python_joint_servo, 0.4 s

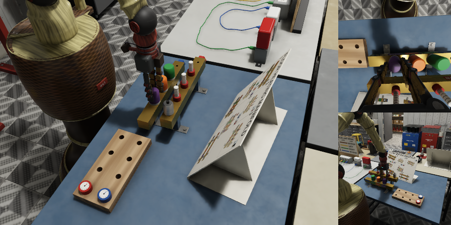R joints 1 6 42 105 0 27 -11, 476 -7 121, 0 0 -100, -17 99 0, 41. Torso joints 278. Base. Camera 1002 -612 859, -42 54 -73, 84 54 -8
arm.servo_j([0.017, 0.104, 0.740, 1.825, 0.001, 0.473, -0.189])
arm.gripper.move(0.041)
torso.move(0.278)
base.move(0.000, 0.000, 0.000)

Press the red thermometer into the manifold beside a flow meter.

arm.servo_j([0.018, 0.104, 0.740, 1.825, 0.000, 0.475, -0.189])
arm.gripper.move(0.054)
